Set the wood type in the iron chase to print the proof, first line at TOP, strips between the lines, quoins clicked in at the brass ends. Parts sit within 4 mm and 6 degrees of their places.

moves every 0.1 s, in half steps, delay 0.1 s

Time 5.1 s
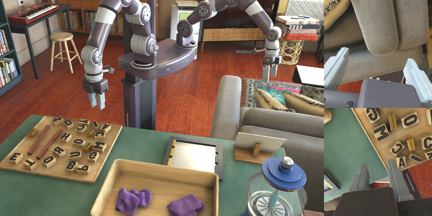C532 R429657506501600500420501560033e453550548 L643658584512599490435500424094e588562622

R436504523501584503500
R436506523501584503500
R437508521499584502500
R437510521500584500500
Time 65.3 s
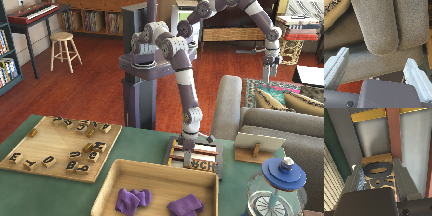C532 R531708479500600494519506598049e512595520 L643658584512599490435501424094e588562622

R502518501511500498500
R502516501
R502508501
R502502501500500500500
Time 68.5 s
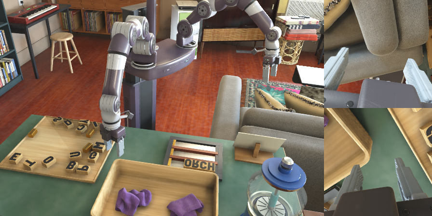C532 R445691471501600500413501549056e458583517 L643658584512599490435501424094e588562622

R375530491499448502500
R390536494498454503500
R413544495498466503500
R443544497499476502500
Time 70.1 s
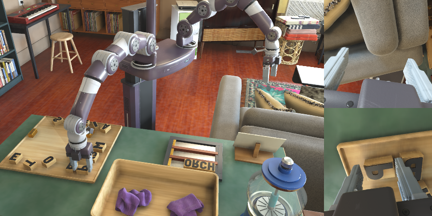C532 R418711466500600500401500513056e443609514 L643658583512599491435501424094e588562622

hold
hold
hold
R499494502
R499474502
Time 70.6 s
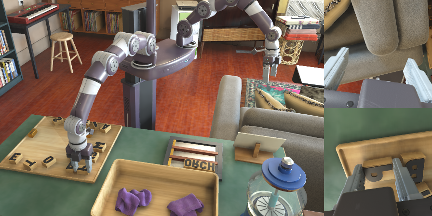C532 R419711466500600500401500514049e443610514 L643658584512599491435501424094e588562622

R502446504
R522414507500510500500
R547396508500522500500
R580402513500536500500
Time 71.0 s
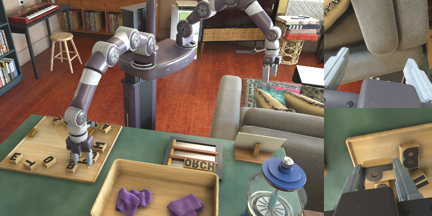C532 R421699467500600499402500519049e444600515 L643658583512599491435501424094e588562622

R604422519501546498500
R622442521501554498500
R629456521499560497500
R634470521499562497500
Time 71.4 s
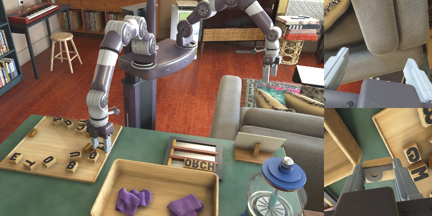C532 R444684470499600498414500551049e457580519 L643658584512599491435501424094e588562622

R635478522498562496500
R634488524498562496500
R637496523499562494500
R638506522499562494500
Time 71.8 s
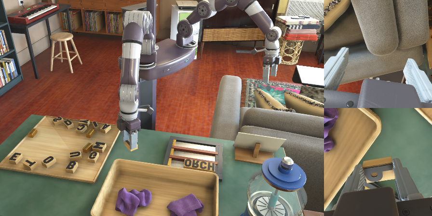C532 R472681474499600496446502584049e473572522 L643658584512599491435501424094e588562622

R635514522498562496500
R633524523498560496500
R630534523498558496500
R619550519498554496500
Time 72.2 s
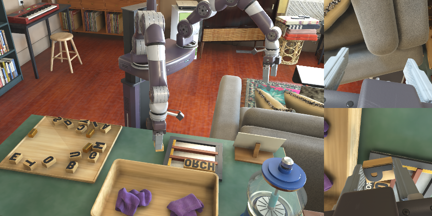C532 R500685478499600495487504599049e489572523 L643658584512599491435501424094e588562622

R604560516496548495500
R572568513496534495500
R544568509498520496500
R520554506499510497500
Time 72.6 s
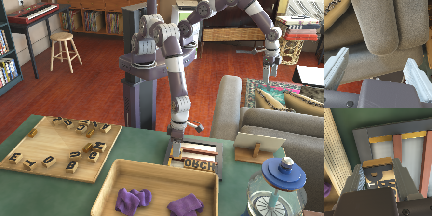C532 R519699480499600494518506598049e504585521 L643658584512599490435501424094e588562622

R507536504
hold
R499504502
hold
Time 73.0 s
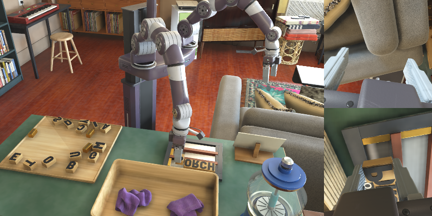C532 R520704480500600494520506598049e505589520 L643658584512599490435501424094e588562622

hold
R501510503
R501520506500498500500
R500516507
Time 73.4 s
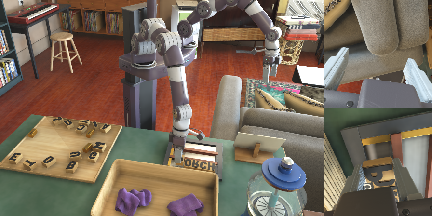C532 R520706481500600494520506598049e506590519 L643658584512599490435501424094e588562622

R500506507
R500510504506500499500
R502518501510500499500
R503516499508500498500
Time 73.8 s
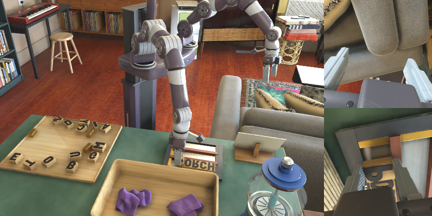C532 R521710481500600498519502598049e506595518 L643658584512599490435501424094e588562622

R503508499
R502502501
hold
hold
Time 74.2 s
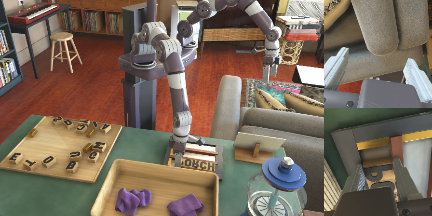C532 R521711481500600499519501598049e506596517 L643658584512599490435501424094e588562622

hold
R502496501500500500510
hold
hold
hold
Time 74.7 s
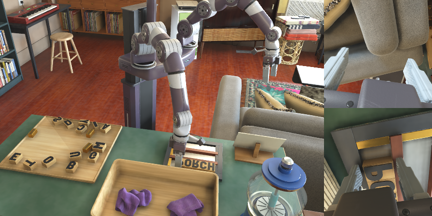C532 R521711481500600499519501598059e506596517 L643658584512599490435501424094e588562622

R499496502
R499478502
R493460503
R470454502500508500500
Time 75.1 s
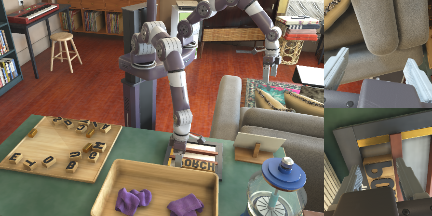C532 R522708481500600499519501598059e506595518 L643658584512599491435501424094e588562622

R441458500500516500500
R408466503500524500500
R384472507502530501500
R373478514502532501500
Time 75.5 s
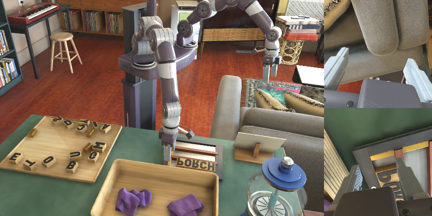C532 R507701481501600499532501595059e498586518 L643658584512599490435500424094e588562622

R371482520502534501500
R373486528502534501500
R373488535502534501500
R374492541501534503500
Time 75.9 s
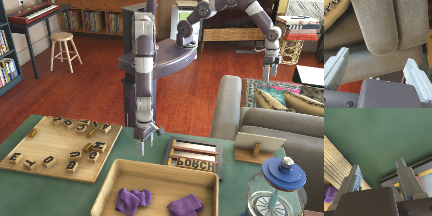C532 R480697485501600499554500584059e481580519 L643658584512599490435500424094e588562622

R377492547501534503500
R379494556501534503500
R383494561502536501500
R386496567502536501500
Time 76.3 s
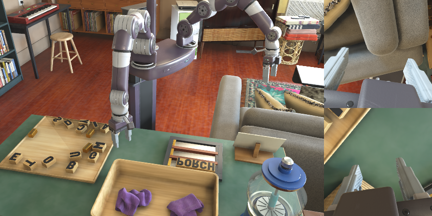C532 R455696495501600499573500568059e464576523 L643658584512599490435500424094e588562622

R390498572501534503500
R393500579501536503500
R399500585502536501500
R401500591502536501500
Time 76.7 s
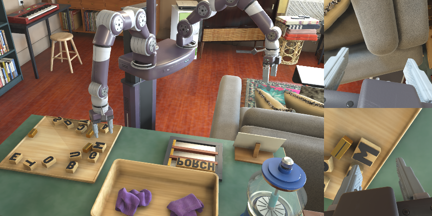C532 R432696510501600499588499547059e447574532 L643658584512599490435500424094e588562622

R407502595502538504500
R412506601502538504500
R419508605502538501500
R427510603502538501500
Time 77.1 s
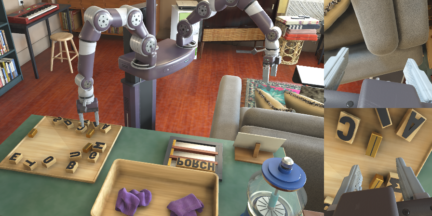C532 R413697530501600499598500521059e433574544 L643658584512599490435500424094e588563622

R438514598502536501500
R452518583502530501500
R464520567503522502500
R480522542503514502500
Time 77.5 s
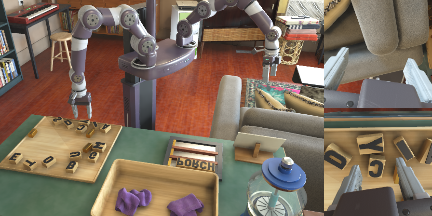C532 R400701550501600499600499496059e421578559 L643658584512599490435500424094e588563622

R492520521
R497512508
hold
hold
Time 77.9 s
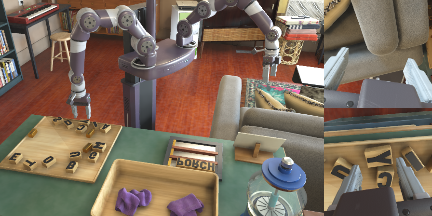C532 R399704553500600500600500493059e419580560 L643658584512599490435501424094e588563622

hold
R504518505500502500500
R506534506499504502500
R504536505499504502500
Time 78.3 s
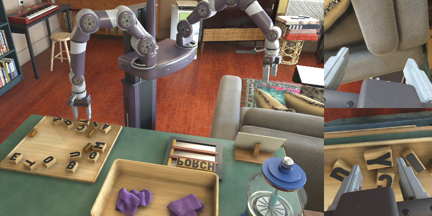C532 R400706553500600500600500492059e418581560 L643658584512599490435501424094e588562622

R501526503
R502516501
R500508500500500500481
hold
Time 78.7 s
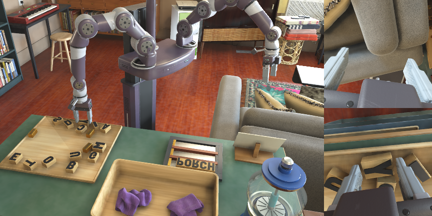C532 R400711553500600500600500491059e416587560 L643658584512599490435501424094e588563622

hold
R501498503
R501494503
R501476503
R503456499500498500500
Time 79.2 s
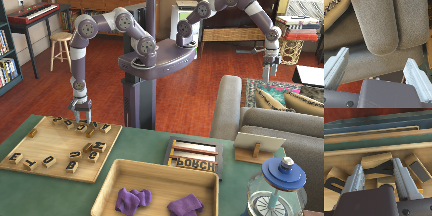C532 R400711553500600500600500491049e416587560 L643658584512599490435501424094e588563622

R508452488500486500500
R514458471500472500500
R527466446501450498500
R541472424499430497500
